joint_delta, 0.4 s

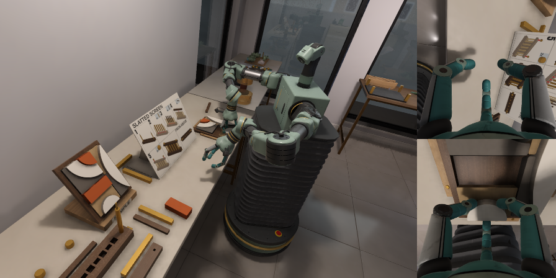R joints 91 30 -105 129 -126 93 31, 355 -100 45, -1 0 -100, -75 -66 1, 43, tips 0 -28 146, 25 15 146, -27 16 146. L joints 107 61 -120 140 74 -91 -40, 459 298 114, 57 11 -82, 73 39 56, 47, tips 0 31 146, 27 -16 146, -27 -16 146. Torso joints 321. Base. Camera 494 1145 827, -2 -82 -57, -99 -5 11

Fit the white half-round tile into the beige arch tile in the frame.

R491498494499489496506485t500503499i494497498m508496497 L500500500500500500500501t500500500i500500500m501500500 B500500500
